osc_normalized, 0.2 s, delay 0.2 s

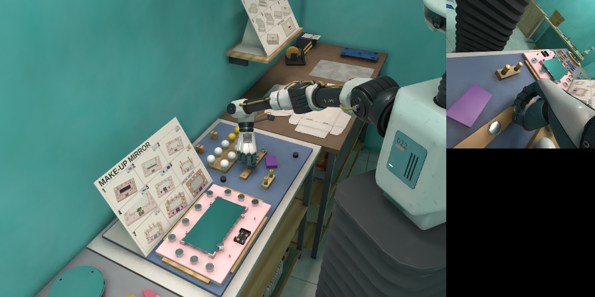R 137 -636 44, 0 0 -100, 37 93 0, 15, tips 15 31 125, 24 61 126, 6 60 126, -10 40 66, -21 39 59. Base. Camera 664 447 1024, -28 -75 -60, -93 37 -3

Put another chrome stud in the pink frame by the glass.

[0.186, 0.086, 0.080, 0.017, 0.010, -0.036, 0.99, 0.001, 0.001, -0.001, 0.001, -0.006, -0.009, 0.000, -0.005, -0.002, 0.000, 0.000, -0.006, 0.006, 0.000, -0.008, 0.000, 0.000, 0.000]
